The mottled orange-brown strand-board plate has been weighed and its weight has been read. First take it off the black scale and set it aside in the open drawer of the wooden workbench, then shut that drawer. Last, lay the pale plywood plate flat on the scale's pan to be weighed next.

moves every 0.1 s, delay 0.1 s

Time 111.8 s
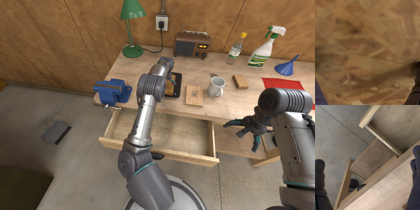C555 R563600290500600501443499582083t500450596i508549597m492549597e554573237 L512640385505597525598500481083t500554594i508446594m492445593e495581323

L512499451
L512500450
L512500449
L513499449e506482467
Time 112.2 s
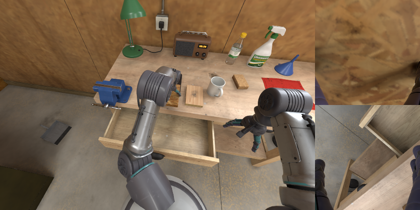C555 R563600290500600501443499582083t500450596i508549597m492549597e554573237 L517640364505597525598500482083t500554593i508446594m492445593e498568309

L513499449
L513501450
L512505452
L510516458
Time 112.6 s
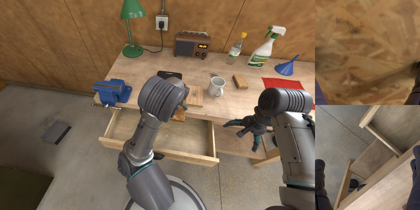C555 R563600290500600501443499582083t500450596i508549597m492549597e554573237 L523640342505597525598500482083t500554593i508446594m492445593e502561294

L508529466
L505540480
L502546492t500478507i500520507m500519507
L500548498
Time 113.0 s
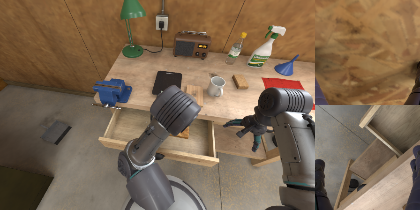C555 R563600290500600501443499582083t500450596i508549597m492549597e554573237 L526652328505597525598500482083t500554593i508446594m492445593e510564290

L500548499
L500547499
L500546500i500518505m500517505
L499540500
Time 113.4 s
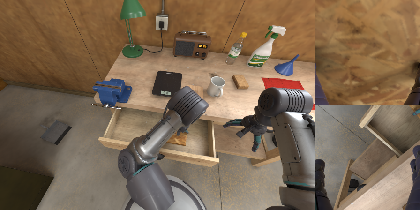C555 R563600290500600501443499582083t500450596i508549597m492549597e554573237 L527673327505597525598500482083t500555593i508447595m492446594e521578302

L499533499
L500527499
L500522500e508522504
L500516500
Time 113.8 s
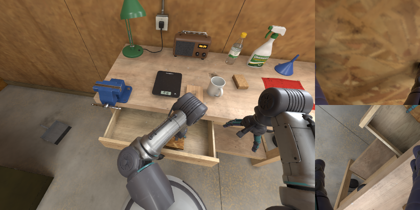C555 R563600290500600501443499582083t500450596i508549597m492549597e554573237 L527689327505597525598500482083t500555593i508447594m492446594e525593309

L499512499
L499507499
hold
hold
